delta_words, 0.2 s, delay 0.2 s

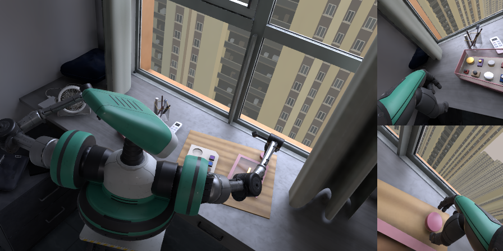R 568 1199 1161, 0 100 1, 43 -1 90, 63, tips 15 8 125, 23 86 125, 6 86 125, -10 40 66, -21 39 60. L -285 1016 1146, 1 100 0, -1 0 -100, 23, tips 15 -21 124, 15 -73 126, 7 -44 74, -10 -40 66, -22 -39 60. Base. Camera 2046, 8 67 74, 99 -13 0

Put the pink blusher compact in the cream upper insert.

R left 1 down 17 tipaway 0 open 1t500500500i500499500m500500500r500500501l501500500 L open 1t500500500i500500500m500500500r500500499l501500500 B500500500
